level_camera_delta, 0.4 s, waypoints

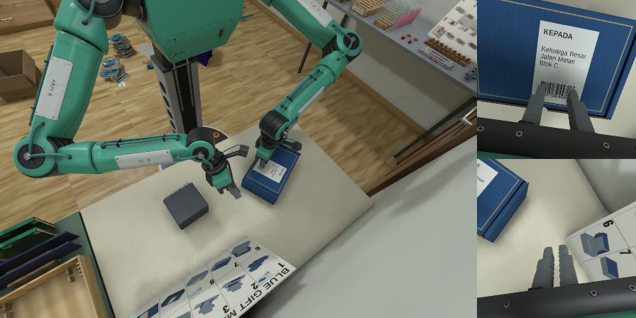R 49 629 253, 50 82 -29, 14 -40 -90, 8. L 166 710 421, 6 100 -3, -51 0 -86, 30. Base. Camera 1613, 8 86 51, 100 -9 0

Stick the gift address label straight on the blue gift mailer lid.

R500500500500500500501 L492520504500500500500 B500500500
